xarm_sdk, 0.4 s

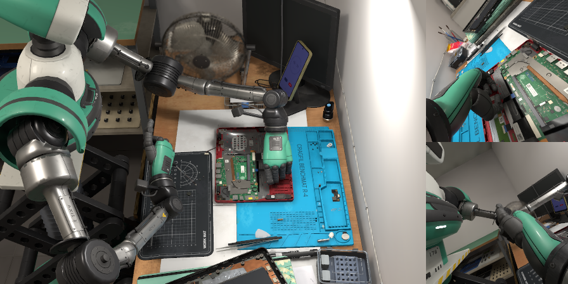R 213 7 171, -67 74 -6, 60 59 54, 0, tips 54 100 77, 23 46 56, 5 45 53, -13 42 46, -29 41 43. L 555 -10 10, 0 1 -100, 6 100 1, 1, tips 18 -35 106, 18 -59 108, 7 -44 74, -10 -40 65, -21 -39 59. Base. Camera 439 -1183 1246, -2 73 -68, 100 -3 -6
right.set_servo_cartesian([213.0, 6.8, 170.8, 96.2, -56.8, -142.9])
right.set_gripper_position(0)
right.move_thumb(53.7, 99.7, 77.5)
right.move_index(23.3, 46.3, 55.8)
right.move_middle(5.4, 44.6, 52.7)
right.move_ring(-12.8, 42.0, 46.5)
right.move_little(-28.5, 40.7, 43.5)
left.set_servo_cartesian([555.2, -10.0, 9.8, 179.3, -0.3, 176.6])
left.set_gripper_position(9)
left.move_thumb(17.8, -35.4, 106.1)
left.move_index(18.2, -59.2, 107.6)
left.move_middle(6.5, -43.5, 74.2)
left.move_ring(-9.7, -39.8, 65.5)
left.move_little(-21.2, -39.0, 59.2)
base.move(0.0, 0.0, 0.0)

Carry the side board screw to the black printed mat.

right.set_servo_cartesian([212.8, 7.2, 167.9, 96.3, -56.6, -143.0])
right.move_thumb(54.6, 99.6, 77.3)
right.move_index(23.0, 47.9, 55.0)
right.move_middle(5.3, 47.4, 51.6)
right.move_ring(-12.5, 44.0, 45.9)
right.move_little(-28.9, 41.5, 43.4)
left.set_servo_cartesian([555.2, -9.1, 3.8, 178.9, -0.5, 176.7])
left.set_gripper_position(28)
left.move_index(17.2, -63.2, 111.6)
left.move_middle(6.5, -43.9, 74.8)
left.move_ring(-9.7, -39.8, 65.6)
left.move_little(-20.7, -38.4, 58.6)
base.move(-0.2, -0.1, 0.0)
